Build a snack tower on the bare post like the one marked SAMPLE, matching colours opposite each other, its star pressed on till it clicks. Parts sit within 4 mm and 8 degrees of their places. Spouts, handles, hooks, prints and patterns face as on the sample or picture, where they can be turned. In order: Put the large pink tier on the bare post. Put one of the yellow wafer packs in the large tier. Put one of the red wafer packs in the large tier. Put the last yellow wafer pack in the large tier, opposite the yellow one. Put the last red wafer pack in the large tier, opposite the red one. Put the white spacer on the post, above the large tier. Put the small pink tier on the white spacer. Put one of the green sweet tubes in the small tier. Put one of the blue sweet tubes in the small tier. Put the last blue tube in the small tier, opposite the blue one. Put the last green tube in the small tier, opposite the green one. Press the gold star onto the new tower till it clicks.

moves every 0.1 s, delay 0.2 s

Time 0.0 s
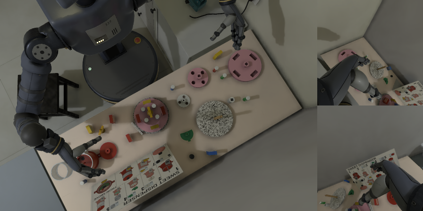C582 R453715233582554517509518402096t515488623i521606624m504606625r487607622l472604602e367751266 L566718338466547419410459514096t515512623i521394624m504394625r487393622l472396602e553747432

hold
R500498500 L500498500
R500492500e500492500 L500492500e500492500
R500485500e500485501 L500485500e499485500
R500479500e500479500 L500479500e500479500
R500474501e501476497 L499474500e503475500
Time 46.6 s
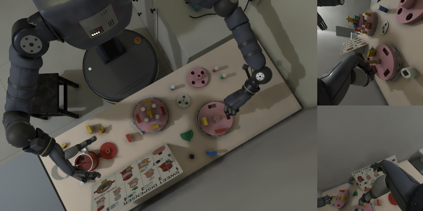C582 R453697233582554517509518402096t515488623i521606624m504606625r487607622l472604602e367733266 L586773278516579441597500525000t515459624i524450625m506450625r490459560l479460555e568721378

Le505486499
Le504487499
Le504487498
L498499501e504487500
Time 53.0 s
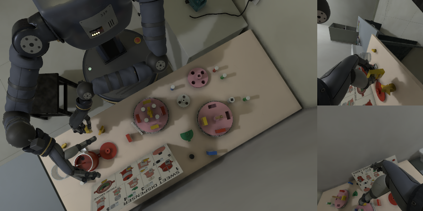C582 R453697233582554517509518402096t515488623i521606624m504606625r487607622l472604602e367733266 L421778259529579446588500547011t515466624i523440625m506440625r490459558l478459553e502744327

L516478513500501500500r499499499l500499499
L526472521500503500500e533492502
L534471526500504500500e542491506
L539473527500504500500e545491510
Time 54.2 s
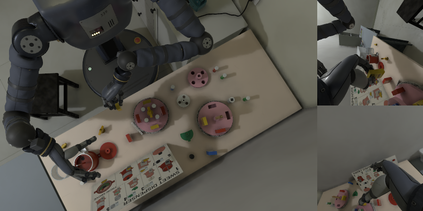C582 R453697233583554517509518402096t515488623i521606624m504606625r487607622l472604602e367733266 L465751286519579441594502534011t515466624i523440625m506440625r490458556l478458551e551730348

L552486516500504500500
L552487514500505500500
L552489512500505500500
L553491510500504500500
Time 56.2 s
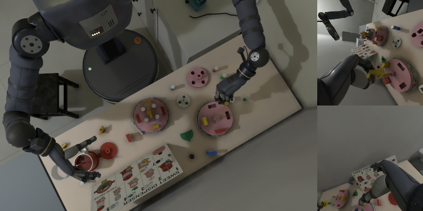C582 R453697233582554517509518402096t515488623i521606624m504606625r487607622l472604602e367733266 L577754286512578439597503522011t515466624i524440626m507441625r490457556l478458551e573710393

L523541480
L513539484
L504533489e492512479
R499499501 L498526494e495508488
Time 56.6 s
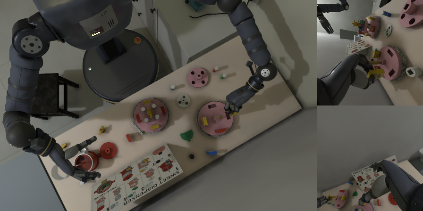C582 R453697233582554517508518402096t515488623i521606624m504606625r487607622l472604602e367733266 L587768279512578439597503522011t515466624i524440626m507441625r490457556l478458551e570716380

L497520497
L497511499
hold
hold
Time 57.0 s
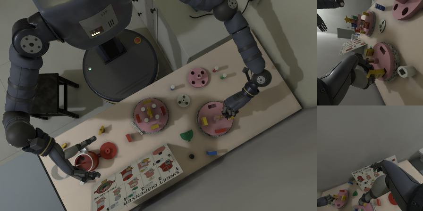C582 R453697233582554517509518402096t515488623i521606624m504606625r487607622l472604602e367733266 L587779276512578439597502522011t515466624i524440626m507441625r490457556l478458551e568721374

hold
L500499501501500500500
L500499502502500501500
hold
L500501501
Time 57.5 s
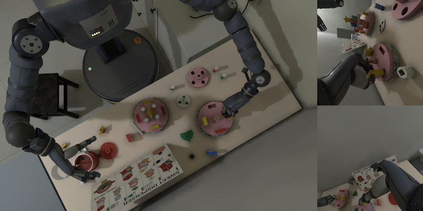C582 R453697233582554517509518402096t515488623i521606624m504606625r487607622l472604602e367733266 L587779277512579440597502523011t515466624i524440626m507441625r490457556l478458551e568721374

L500503500
L500505500
L500506500
L500507500
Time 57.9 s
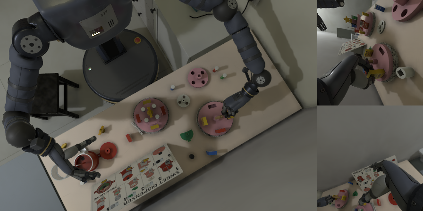C582 R453697233582554517509518402096t515488623i521606624m504606625r487607622l472604602e367733266 L587780277512579440597502523011t515466624i524440626m507441625r490457556l478458551e567722373

L499507501
L499506501500499500500
Lt501489497m499505498
hold
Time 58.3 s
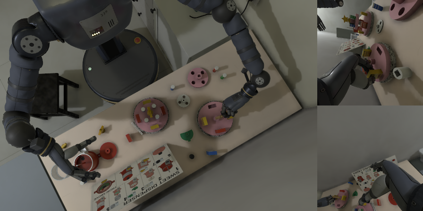C582 R453697233582554517509518402096t515488623i521606624m504606625r487607622l472604602e367733266 L587783277512579440597503523011t515466624i524440626m507441625r490457556l478458551e566723373

hold
Lt501495499i499502499m500503499
Lt500500499i500501500m501500500
Lt500501500i500498500m500499500
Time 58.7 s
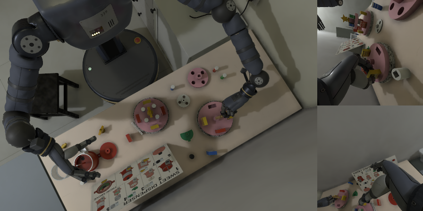C582 R453697233582554517509518402096t515488623i521606624m504606625r487607622l472604602e367733266 L587783277512579440597502523011t515466624i524440626m506440625r490457556l478458551e567723373

Lt500502500i500497500m500497500
Lt500503500i500496500m500496500
Lt500506500i500493500m500494500r500501502l500501501
Lm500495500r501503503l501502505
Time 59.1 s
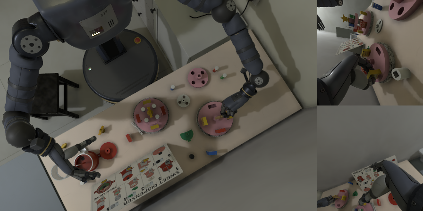C582 R453697233582554517509518402096t515488623i521606624m504606625r487607622l472604602e367733266 L587783277512579440597502523016t515469624i524438626m506438625r490457556l478458551e567723373

Lr500501505l500501503
Lr500501503l501502503
Lm500499500r500501506l501502503
L500495503r500501505
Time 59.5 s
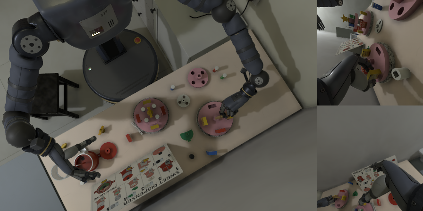C582 R453697233582554517509518402096t515488623i521606624m504606625r487607622l472604602e367733266 L587783277512579440597502524027t515474624i524432626m506432625r490459560l478460555e567723373

L499485508r500500504
L500474513l500500501
L501466516499499500500r500500501
L497460513l500499501e509481527
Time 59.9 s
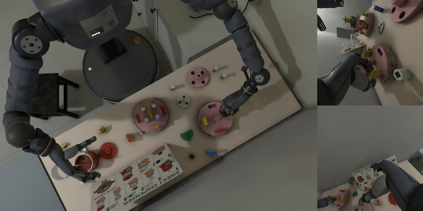C582 R453697233582554517509518402096t515488623i521606624m504606625r487607622l472604602e367733266 L586779279512579440597502524028t515474624i524432626m506432625r490460565l479462558e568722376

L488455508499498500500e509477525
L476456500499498500500t500502500i499498500m500498500l500499501
L466461493498498499500
L459467488498497499500i500499500
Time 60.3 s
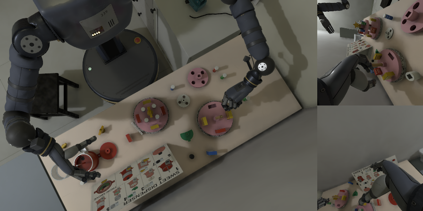C582 R453697233582554517509518402096t515488623i521606624m504606625r487607622l472604602e367733266 L581759284515578440596502526029t515475624i524431626m506431625r490460566l478461559e572712389

L455473485498497500500
L453479484498498500500e502491495
L451483484498498500500
L450486484498497499500
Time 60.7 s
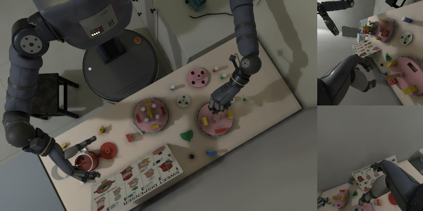C582 R453697233582554517509518402096t515488623i521606624m504606625r487607622l472604602e367733266 L562746277518576438595502530031t514476624i524430626m506430625r490460566l478461559e573708390

R500500500 L449490484498497499500
L448493485498498500500
L448495485498498500500e498495475
L448497486499497499500
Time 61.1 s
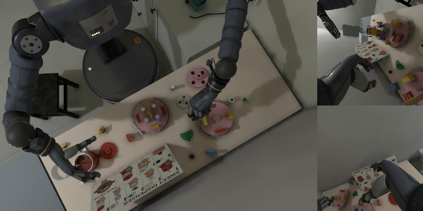C582 R453697233582554517509518402096t515488623i521606624m504606625r487607622l472604602e367733266 L540742270522574437594501534031t514476624i524430626m506430625r490460566l478461559e573706383

L447499488498497499500
L446502489498497500500
L447505489498497500500
L448507489498497499500
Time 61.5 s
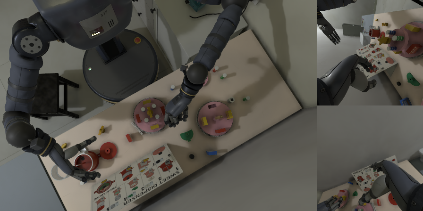C582 R453697233582554517509518402096t515488623i521606624m504606625r487607622l472604602e367733266 L517741265525572436593501538031t514476624i524430626m506430625r490460566l478461559e571706370

L448509490498497499500
L448513492498497499500
L449517493498497499500
L451521493498497499500
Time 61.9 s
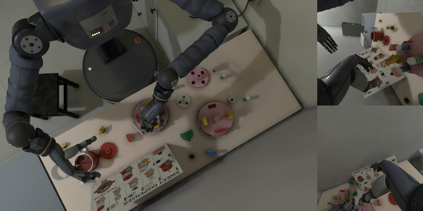C582 R453697233582554517509518402096t515488623i521606624m504606625r487607622l472604602e367733266 L495745260529570435591501542031t514476624i524430626m506430625r490460566l478461559e562716353

L453526493498498499500
L458532493498498499500
L464538492498497499500
L473540492
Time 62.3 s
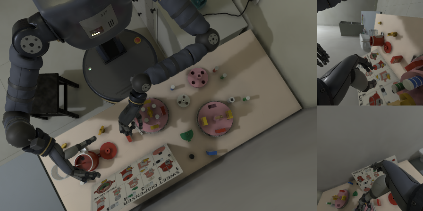C582 R453697233582554517509518402096t515488623i521606624m504606625r487607622l472604602e367733266 L474757257533568435589500545031t514476624i524430626m506430625r490460566l478461559e547729342

L484538493499499499500
L493532493499499499500e487514502
L499525494
L501517496
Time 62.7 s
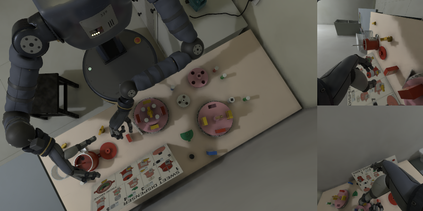C582 R453697233582554517509518402096t515488623i521606624m504606625r487607622l472604602e367733266 L466771254535567435588500548031t514476624i524430626m506430625r490460566l478461559e538738340

hold
hold
hold
hold
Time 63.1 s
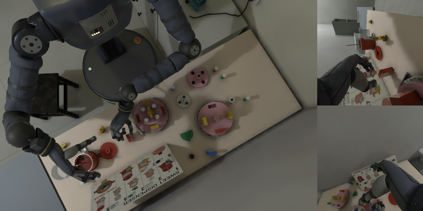C582 R453697233582554517509518402096t515488623i521606624m504606625r487607622l472604602e367733266 L467777252536567435588500548031t514476624i524430626m506430625r490460566l478461559e535741341

L501509498i500501500
L502518496t501495499i499503499m500502499
L503521495t501498500i500502500m500502500
L503519495500501500500t501497500i500502500m500502500
L502516496t500500501i500502500m500502500
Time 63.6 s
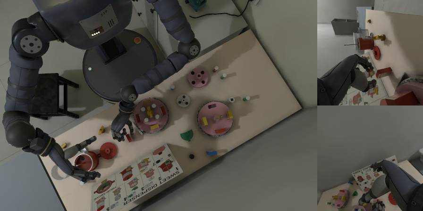C582 R453697233582554517509518402096t515488623i521606624m504606625r487607622l472604602e367733266 L467782251536567435588500548028t515474624i523432625m506431625r490460566l478461559e534743342

L502512497t500491500i500510500m500510500
L501506499t500492500i500509500m500509500
Lt500496499i500502499m500502499
Lt501492497i499503498m500502498r500500497l501500498
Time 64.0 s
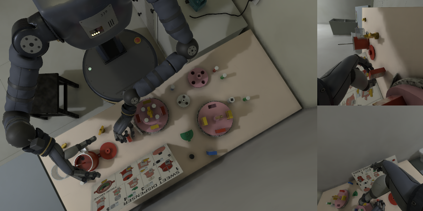C582 R453697233582554517509518402096t515488623i521606624m504606625r487607622l472604602e367733266 L468788249535567435588500547017t515469624i524438626m506437625r490460566l478461559e533745343

Lt501489497i499504498m500504498
Lt501491498i499505499r500500497l501499497
L500498500i499506499r500500497
L500489500t500492498r500500497l500500498
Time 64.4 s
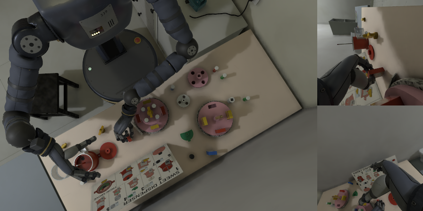C582 R453697233582554517509518402096t515488623i521606624m504606625r487607622l472604602e367733266 L468788249535567435588500547012t516466623i524439625m507439624r490460563l479461557e533745343

L500479500m499505498r500500497l500500498
L500476500t500491497r500500497l500500498
L500480500
L501488500r500499498l500499498
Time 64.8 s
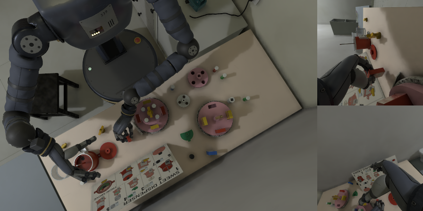C582 R453697233582554517509518402096t515488623i521606624m504606625r487607622l472604602e367733266 L468782249535567434588500547011t515466624i523440625m506440625r490460560l479460554e535742341

hold
hold
Lr499499499l500499498
L500498500
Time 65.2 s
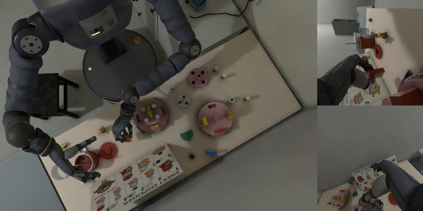C582 R453697233582554517509518402096t515488623i521606624m504606625r487607622l472604602e367733266 L468778249535567434588500547011t515466624i523440625m506440625r490459558l478459552e536741341

L502485501500498500500
L506470502500495500500r500499499e507488494
L513460505500491500500e509485494
L521456508500486500500e509487496
L527456510500484501500e509488499
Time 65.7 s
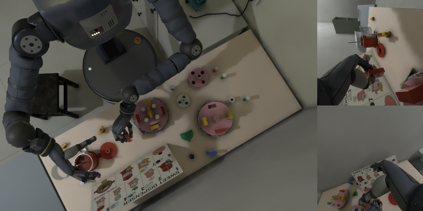C582 R453697233582554517509518402096t515488623i521606624m504606625r487607622l472604602e367733266 L470770250538567436586500552011t515466624i523440625m506440625r490458556l478458551e538737339

L532459512500483500500e511488500
L537464513500483500500e513488503
L541469514500483500500e515489506
L545476516500483500500e516490510
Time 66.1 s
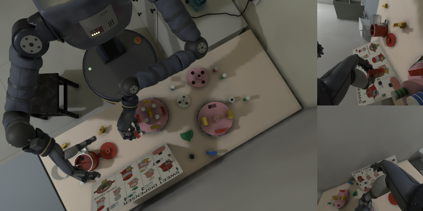C582 R453697233582554517509518402096t515488623i521606624m504606625r487607622l472604602e367733266 L483751255552567447571501570011t515466624i523440625m506440625r490458556l478458551e543731339

L546481517500483500500
L548488517501483500500
L549494517501483500500
L550501517500483500500
